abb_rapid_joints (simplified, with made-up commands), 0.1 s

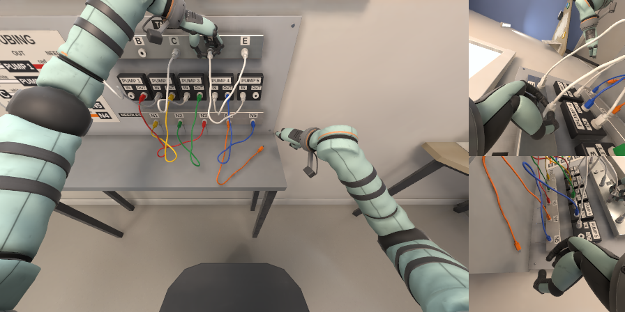R joints 33 37 -15 124 57 -91 13, 523 -184 984, 52 -21 -83, 61 77 19, 11, tips 15 23 90, 14 56 92, 5 37 62. L joints 93 37 -35 59 116 -89 -23, 645 65 1210, 40 -12 -91, -13 97 -18, 4, tips 16 -27 91, 16 -49 92, 6 -38 53. Torso joints 247. Base. Head 0 43. Camera 136 -2 1368, 64 0 -76, 0 -100 0
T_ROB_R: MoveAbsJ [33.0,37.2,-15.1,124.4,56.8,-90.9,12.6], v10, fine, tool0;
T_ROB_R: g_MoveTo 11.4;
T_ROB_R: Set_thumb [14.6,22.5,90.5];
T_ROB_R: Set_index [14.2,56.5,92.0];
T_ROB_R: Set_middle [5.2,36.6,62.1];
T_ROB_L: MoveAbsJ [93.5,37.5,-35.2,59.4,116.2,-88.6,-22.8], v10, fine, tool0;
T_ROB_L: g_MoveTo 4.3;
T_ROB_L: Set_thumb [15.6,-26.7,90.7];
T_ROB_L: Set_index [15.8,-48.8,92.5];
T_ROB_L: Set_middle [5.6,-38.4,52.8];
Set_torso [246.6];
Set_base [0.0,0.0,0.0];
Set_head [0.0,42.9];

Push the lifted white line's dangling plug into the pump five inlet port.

T_ROB_R: MoveAbsJ [33.2,37.1,-15.2,123.9,56.7,-90.8,12.4], v20, fine, tool0;
T_ROB_R: g_MoveTo 11.7;
T_ROB_R: Set_thumb [14.6,22.9,90.4];
T_ROB_R: Set_index [14.2,56.5,91.9];
T_ROB_R: Set_middle [5.2,36.6,62.2];
T_ROB_L: MoveAbsJ [94.1,36.7,-35.0,56.9,116.0,-88.6,-24.3], v100, fine, tool0;
T_ROB_L: g_MoveTo 0.0;
T_ROB_L: Set_thumb [16.6,-46.9,78.3];
T_ROB_L: Set_index [19.2,-30.9,79.1];
T_ROB_L: Set_middle [5.6,-37.9,52.3];
Set_base [0.2,0.1,0.0];
